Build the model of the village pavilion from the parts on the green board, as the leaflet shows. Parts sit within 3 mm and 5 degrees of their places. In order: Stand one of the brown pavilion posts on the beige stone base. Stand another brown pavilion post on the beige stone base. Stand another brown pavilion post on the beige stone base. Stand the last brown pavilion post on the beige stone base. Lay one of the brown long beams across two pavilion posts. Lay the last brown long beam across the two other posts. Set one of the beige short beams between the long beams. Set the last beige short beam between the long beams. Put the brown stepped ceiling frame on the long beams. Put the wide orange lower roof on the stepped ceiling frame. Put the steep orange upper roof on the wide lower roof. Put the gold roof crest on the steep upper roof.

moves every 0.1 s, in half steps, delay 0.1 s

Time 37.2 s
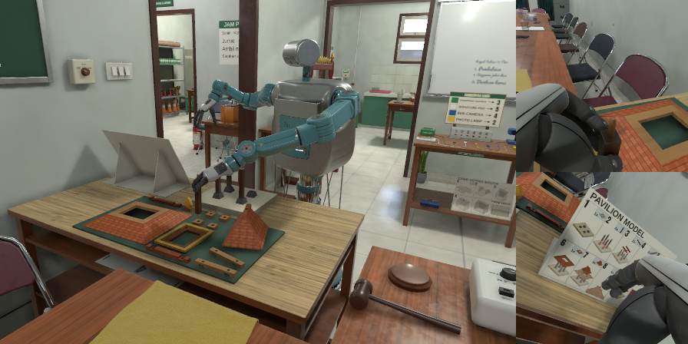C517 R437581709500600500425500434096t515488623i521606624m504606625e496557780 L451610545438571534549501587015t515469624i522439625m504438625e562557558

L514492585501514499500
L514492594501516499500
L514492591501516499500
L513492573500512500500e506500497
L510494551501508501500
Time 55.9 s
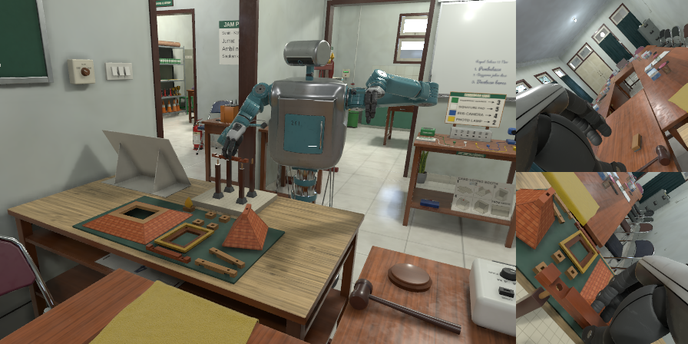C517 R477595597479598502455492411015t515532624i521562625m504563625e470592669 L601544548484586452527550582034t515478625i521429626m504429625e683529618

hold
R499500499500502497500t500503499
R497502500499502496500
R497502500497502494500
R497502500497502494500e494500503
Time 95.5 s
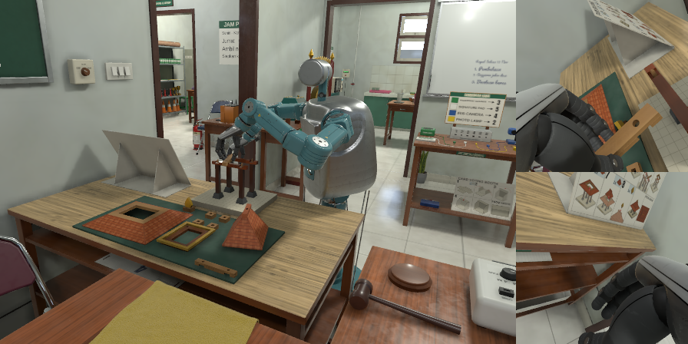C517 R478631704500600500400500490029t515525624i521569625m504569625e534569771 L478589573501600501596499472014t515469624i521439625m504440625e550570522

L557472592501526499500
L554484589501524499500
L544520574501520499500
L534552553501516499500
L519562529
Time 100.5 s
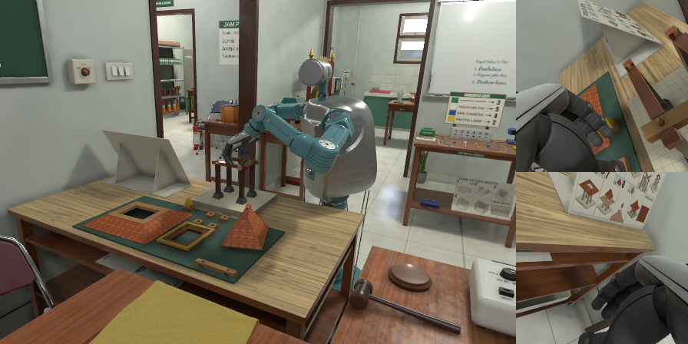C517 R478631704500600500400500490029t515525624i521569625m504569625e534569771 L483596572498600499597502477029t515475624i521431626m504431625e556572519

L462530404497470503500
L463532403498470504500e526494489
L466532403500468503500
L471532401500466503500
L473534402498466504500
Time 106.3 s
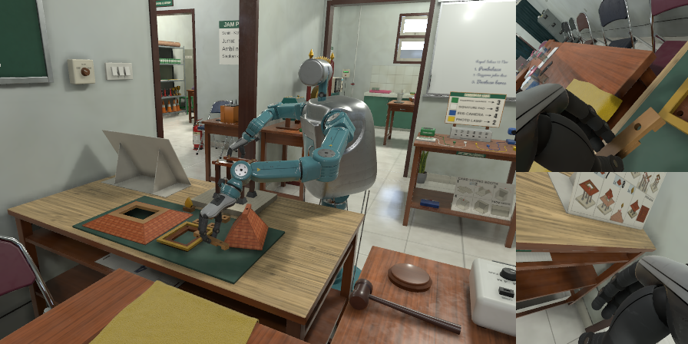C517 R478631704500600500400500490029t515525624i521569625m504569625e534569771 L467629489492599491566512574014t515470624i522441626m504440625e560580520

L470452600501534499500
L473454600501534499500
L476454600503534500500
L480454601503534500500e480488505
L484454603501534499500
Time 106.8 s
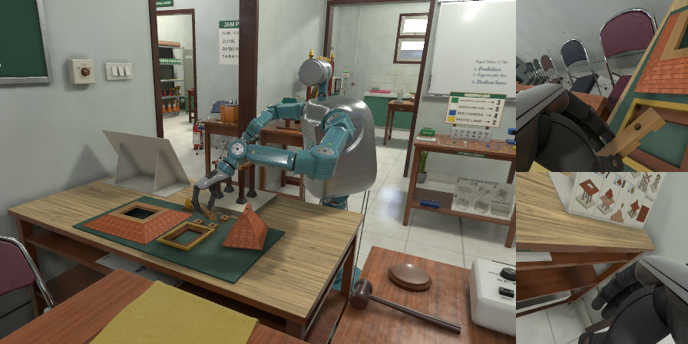C517 R478631704500600500400500490029t515525624i521569625m504569625e534569771 L459617516491599495586511550014t515470624i522441626m504440625e557578520

L490454603501532499500
L495454603501532499500
L498456603501532499500
L501458603501532499500
L507458603501532499500
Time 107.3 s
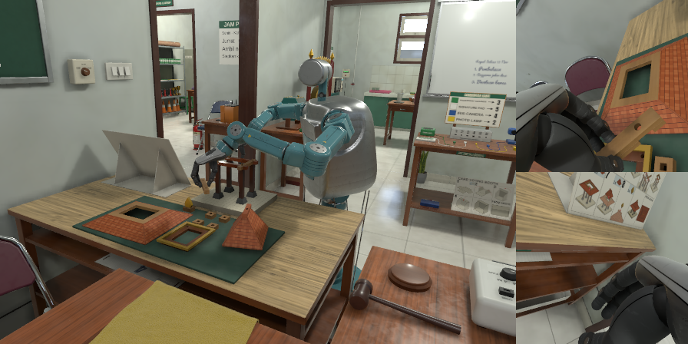C517 R478631704500600500400500490029t515525624i521569625m504569625e534569771 L456605544490600498597510522014t515470624i522441626m504440625e551576523

L512458604501532499500
L518456604501532499500e470486517
L521458604501530499500e467484520
L521460604501530499500
L521460604501530499500
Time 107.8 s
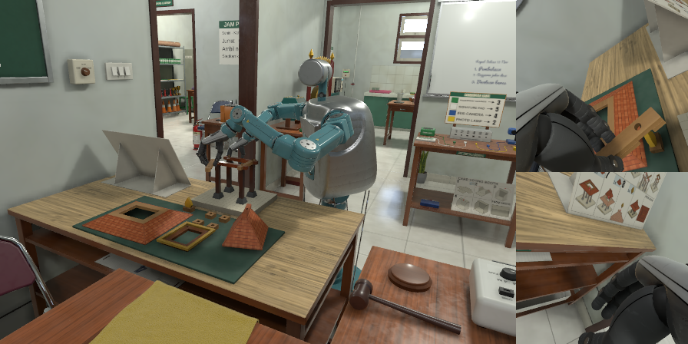C517 R478631704500600500400500490029t515525624i521569625m504569625e534569771 L459593572491600501599509493014t515470624i522441626m504440625e542574528

L522460603503530500500
L522462603503530500500
L524468604501530499500
L521480604501530499500
L519514587500524500500
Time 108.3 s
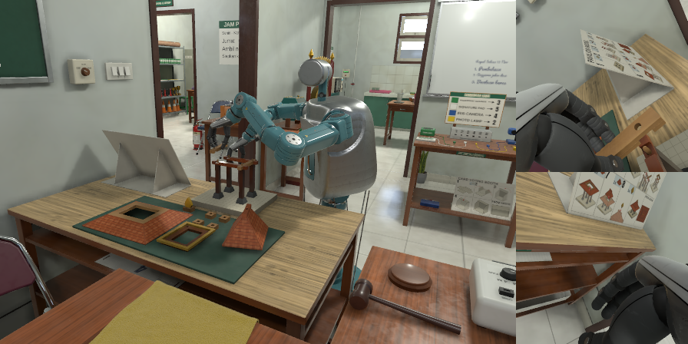C517 R478631704500600500400500490029t515525624i521569625m504569625e534569771 L465583600492600505594509466014t515470624i522441626m504440625e530571538

L515548566500518500500e488522522
L509562536501510499500t499494499i499504499m500502500
L502554511
L500532500
hold
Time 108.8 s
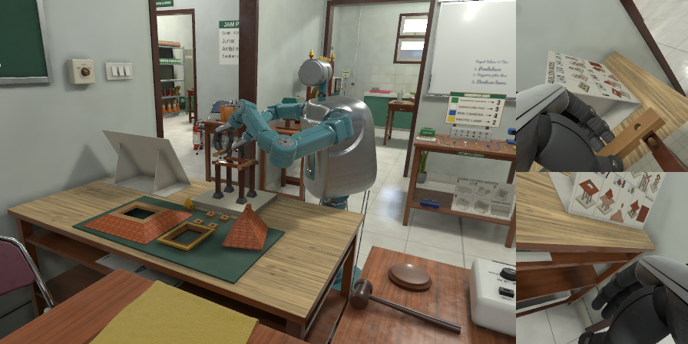C517 R478631704500600500400500490029t515525624i521569625m504569625e534569771 L468593615494600506588508453014t514470625i521441626m504440626e527576544

hold
hold
L499508499496498501500
L499514499493496501500
L500514500496496501500
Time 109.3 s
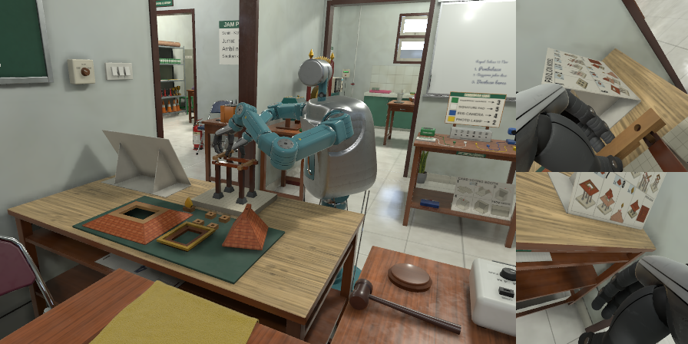C517 R478631704500600500400500490029t515525624i521569625m504569625e534569771 L468596615493600504588508454014t514470625i521441626m504440626e527577543

L501512501
L500512500
L500512500
L500508500
hold
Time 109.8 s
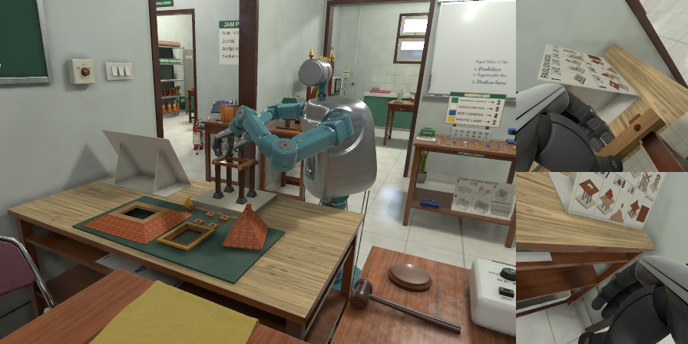C517 R478631704500600500400500490029t515525624i521569625m504569625e534569771 L468599615493600503589508455014t514470625i521441626m504440626e528579544

Lt501494498
hold
Lt502492498i500505498
L500504500t502488496i500508497m500504498
L500508500t502486496i500509497m500505498
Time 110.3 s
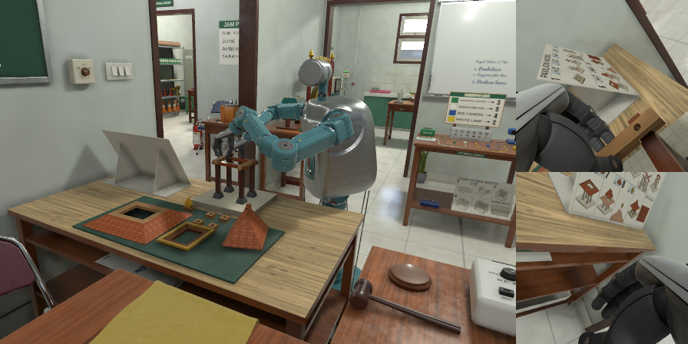C517 R478631704500600500400500490029t515525624i521569625m504569625e534569771 L468599615493600503589508455014t515470624i521441625m504440626e528579544

L500510500
L500510500
L500512500
L500510500
L500506500
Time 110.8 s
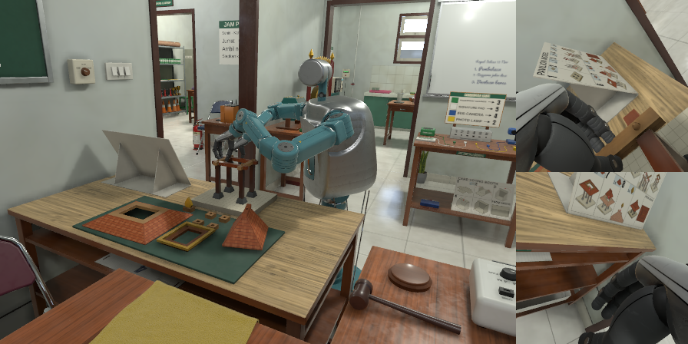C517 R478631704500600500400500490029t515525624i521569625m504569625e534569771 L468602615493600503589508455013t515470624i521442625m504441625e528580543

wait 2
Lt501493498i499504498m500502499
Lt500501500i500501500m500501500
Li500499500m500499500
Lt500501500i500498500m500498500
Lt500502500i500498500m500497500
Lt500503500i500497500m500497500
Lt500506500i500492500m500492500
Lt500504500m500494500
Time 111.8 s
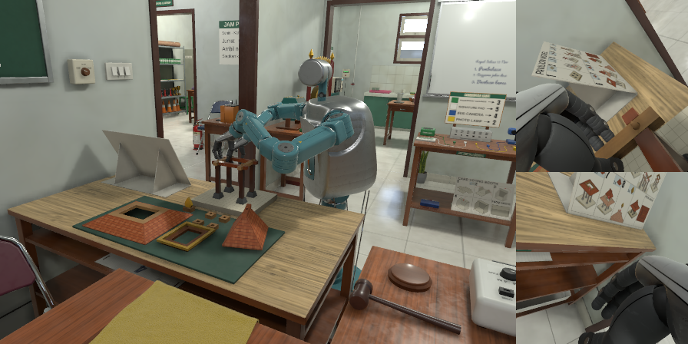C517 R478631704500600500400500490029t515525624i521569625m504569625e534569771 L468602615493600503589508455019t515473624i521439626m504438626e529581543

Lt501501500
hold
L500488500i500499500m501499500
L500470500
L500450500t500505500i500495500m500494500
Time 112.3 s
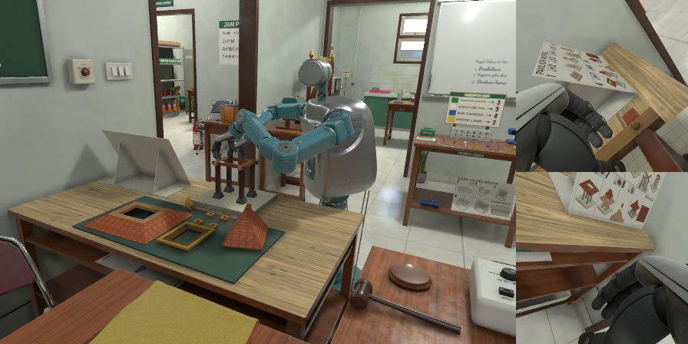C517 R478631704500600500400500490029t515525624i521569625m504569625e534569771 L468602615493600503589508455029t515475624i521432625m504432626e528580543

L500440500t500508500i500492500m500492500
L496440487499492499500
L493448466500482497500
L489470447502472496500
L485502434502466496500
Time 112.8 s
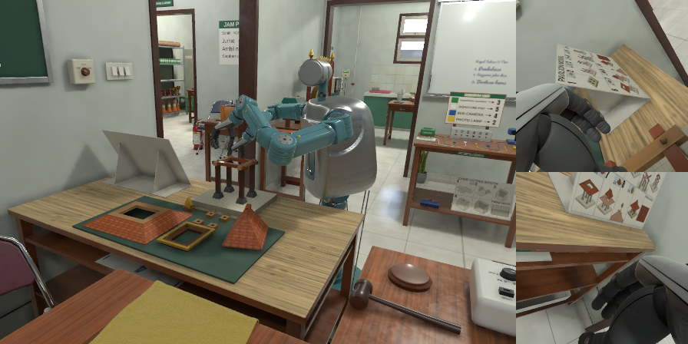C517 R478631704500600500400500490029t515525624i521569625m504569625e534569771 L467587611493600503592507461044t515483624i521424625m504424626e526573544

L484526430502464496500e524500470
L484538430502462496500e525506471
L484540430500462497500
L485544432502464496500
L485544432500464494500
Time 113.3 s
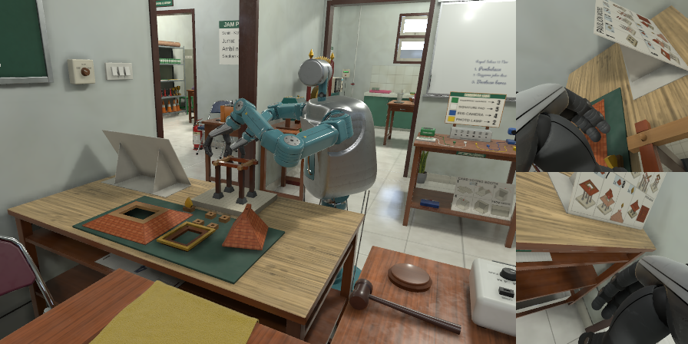C517 R478631704500600500400500490029t515525624i521569625m504569625e534569771 L463593593496600503600504493045t515483624i521423625m504424626e532574537

L484544430500462494500
L485544432502462496500
L487546430502464496500
L485546429500464497500
L484544430500462497500
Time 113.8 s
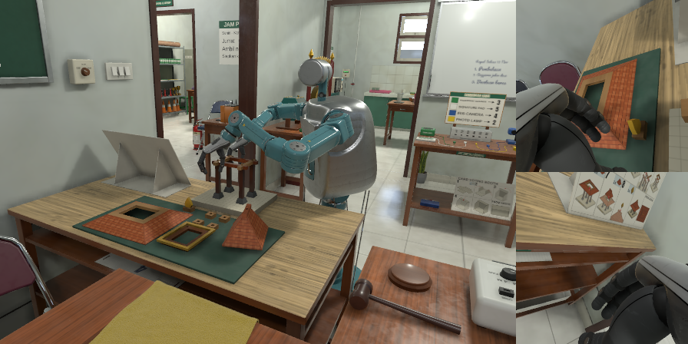C517 R478631704500600500400500490029t515525624i521569625m504569625e534569771 L460605574500600504596499527045t515483624i521423625m504424626e537578533

L484544430502462496500
L485544432500464494500
L485544432500464494500
L485544432502462496500e500504503
L484544430500462497500
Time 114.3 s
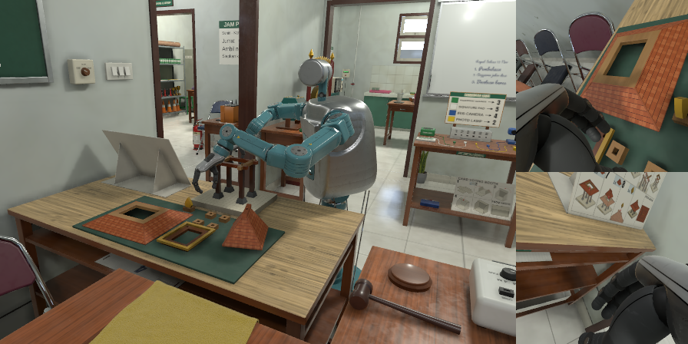C517 R478631704500600500400500490029t515525624i521569625m504569625e534569771 L456617556503600506581494558045t515483624i521423625m504424626e538581533

L485544429500464497500
L485546432502464496500
L485546432502464496500
L486546439500468497500
L489544456499476499500
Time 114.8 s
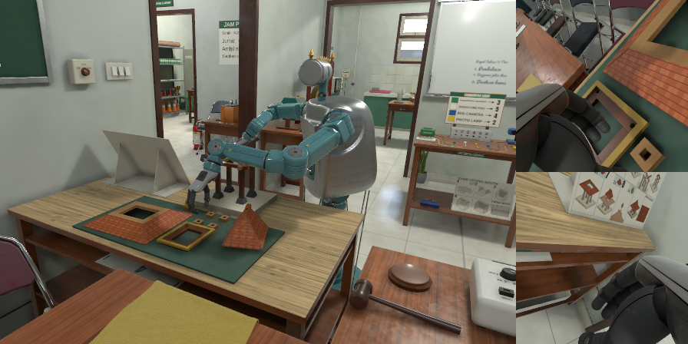C517 R478631704500600500400500490029t515525624i521569625m504569625e534569771 L453629537505599509556490582045t515483624i521423625m504424626e536583536

L494534476499486499500
L499516490
hold
hold
hold
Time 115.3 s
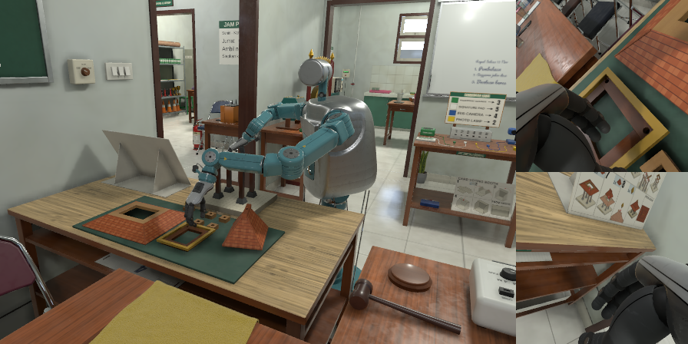C517 R478631704500600500400500490029t515525624i521569625m504569625e534569771 L451636530505599509546489588045t515483624i521423625m504424626e534585540

L500510500t500497500i500502500m500501500
L500520500t500493499i500504499m500503499
L499526501t500498500i500501500m500501500
L497528500500500503500m500501500
L500526500
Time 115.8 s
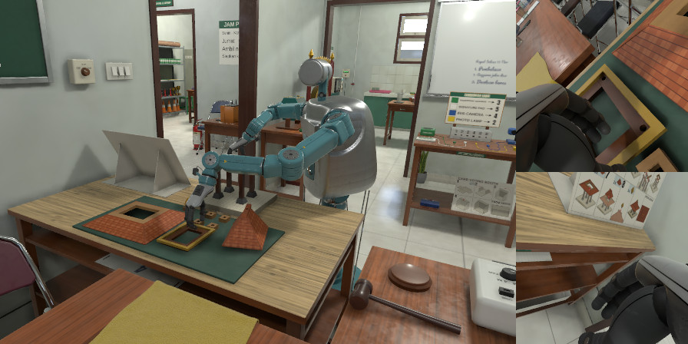C517 R478631704500600500400500490029t515525624i521569625m504569625e534569771 L451640530505599509546489588038t515479624i521426625m504425625e534586540

L500522500
L500514500
hold
hold
Lt500498500i500503500m500503500
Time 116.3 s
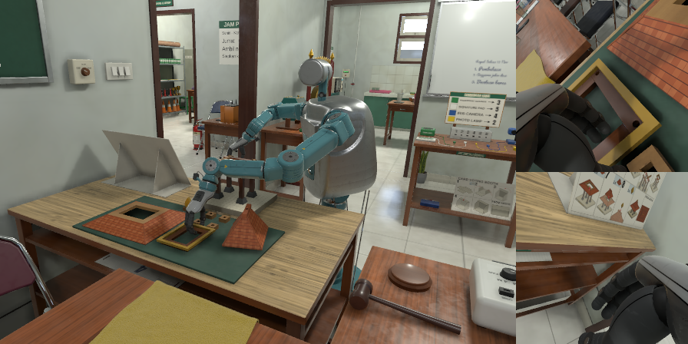C517 R478631704500600500400500490029t515525624i521569625m504569625e534569771 L451644530504600509546490588040t515481624i521425625m504425625e534588541

Lt500496500i500505500m500505500
Lm500505500
Lt500496500i500505500m500505500
Lt500497500i500505500m500505500
Lt500497500i500505500m500501500
Lt500501500i500505500
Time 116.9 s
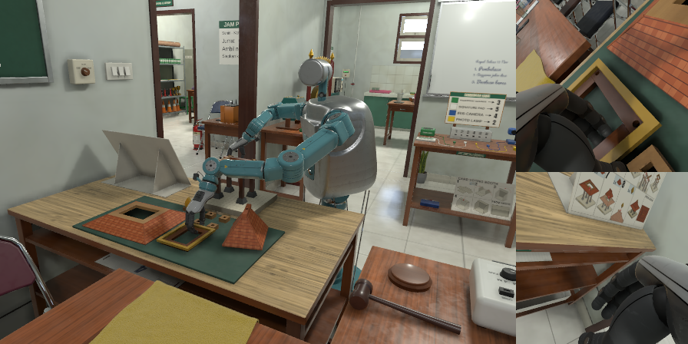C517 R478631704500600500400500490029t515525624i521569625m504569625e534569771 L451644530504600509546490588030t515477624i521431625m504431626e534588541

Lt500495499i500503499m500502499
Lt501486497i499508498m500506498
Lt502477494i499513496m500509497
Lt502476493i499514496
Li500515495m500509497
Lt502477493
L500496500
L500492500i499514496
L500486500
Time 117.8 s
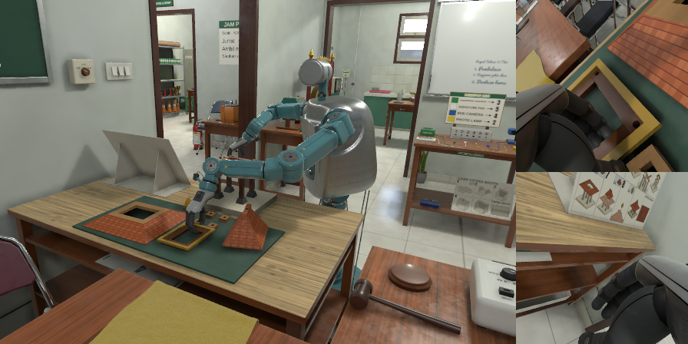C517 R478631704500600500400500490029t515525624i521569625m504569625e534569771 L451644530504599509546490588027t515475624i522434625m504433625e534588541

L500482500
L500480500
L500482500
L499488499
hold
